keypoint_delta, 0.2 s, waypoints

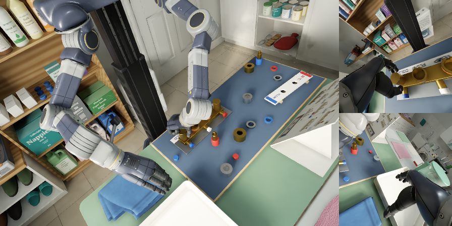R -193 590 298, 0 100 0, 97 0 -24, 96, tips 15 -12 123, 21 106 124, 4 106 125, -13 107 122, -28 104 102. L -104 703 546, 0 100 0, 83 0 -56, 43, tips 15 -17 124, 24 -76 125, 6 -75 125, -10 -40 62, -21 -39 58. Base. Camera 780, -16 71 68, 98 22 0

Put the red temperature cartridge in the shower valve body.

R500500500t500500500 L500496500497500503504500498t500500500i500500500m500500500r500500502l500500502 B500500500
